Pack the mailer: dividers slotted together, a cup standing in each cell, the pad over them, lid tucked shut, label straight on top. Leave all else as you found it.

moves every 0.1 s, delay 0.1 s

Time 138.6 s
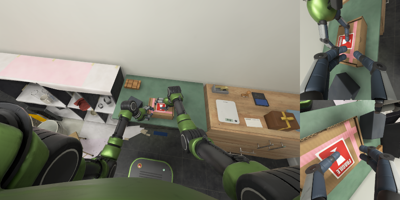C559 R516719365440578518430438535047t500466645i512531647m488531647e548644278 L498706345563562546495563422015t500517646i512485646m488485647e444656249

R499494482 L460479492
R502481487t500487502 L470485494500500501500
R513467494 L482491496
R528455502t500500501
R545451507t500511499
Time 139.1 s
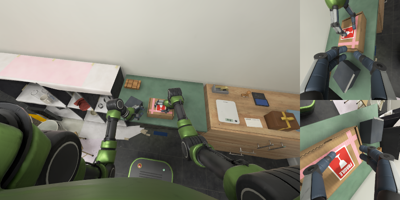C559 R516714359440578517430438536059t500454647i512531647m488531647e549648271 L482698342563562546495563422015t500517646i512485646m488484647e445655244

R556451510t500513498
R560454512
R559458512
R549466510t500502500
R537474507
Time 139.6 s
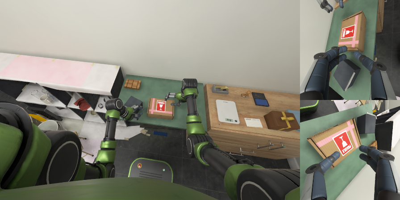C559 R537695363439578517430438536047t500467645i512531647m488531647e555646274 L481698342563562546495563422015t500517646i512485646m488485647e445655243

R521484503
R510491501
R503497499
hold
hold
